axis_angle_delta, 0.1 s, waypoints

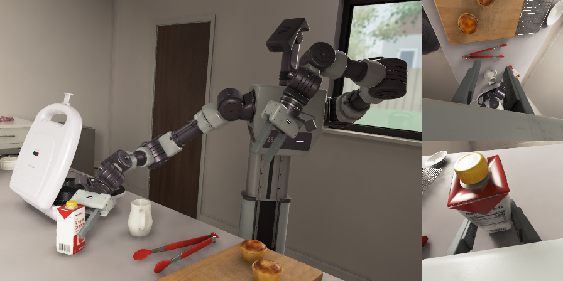R 468 -662 49, 82 -27 -50, -32 -95 0, 55. L 495 -172 299, 13 -45 -88, 48 -75 46, 44. Camera 1408 -364 466, -99 7 -14, 5 100 8

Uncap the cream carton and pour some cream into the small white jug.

right position: 0.2 0.6 2.8; rotation: -0.48 -0.17 0.86 0.5; gripper: 4.8
left position: 0.0 0.0 0.0
